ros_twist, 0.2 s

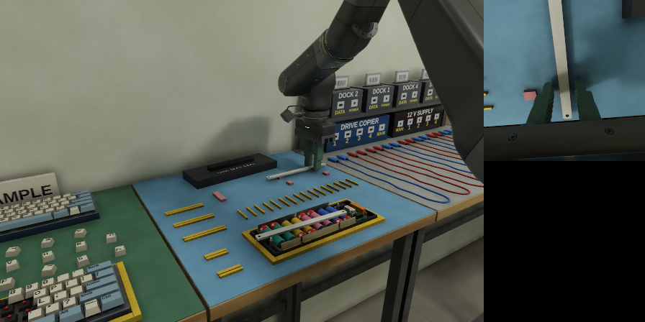R 661 -176 19, 0 0 -100, 100 -1 0, 26. Base. Camera 17 410 337, 82 -46 -34, -50 -87 -2

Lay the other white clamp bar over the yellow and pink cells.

twist: {linear: {x: 0.000, y: 0.000, z: 0.000}, angular: {x: 0.00, y: 0.00, z: 0.00}}
gripper: {position: 0.007}
cmd_vel: {linear: {x: 0.000, y: 0.000}, angular: {z: 0.00}}
